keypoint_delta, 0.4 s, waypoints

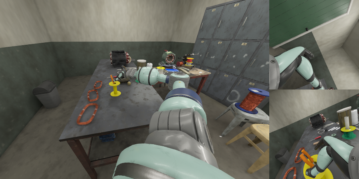R -166 333 756, -82 56 11, 13 -1 99, 50, tips 15 3 124, 15 91 125, 6 44 74, -10 40 66. L -408 207 39, 7 -17 98, 99 -10 -9, 96, tips 15 12 123, 21 -106 124, 4 -106 125, -13 -107 122. Camera 501, 1 51 86, 100 -1 0

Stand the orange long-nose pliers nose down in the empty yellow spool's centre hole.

R552468493500500494500501503t500499500i500501500m500500500r500500500 L500500500500500500500500500
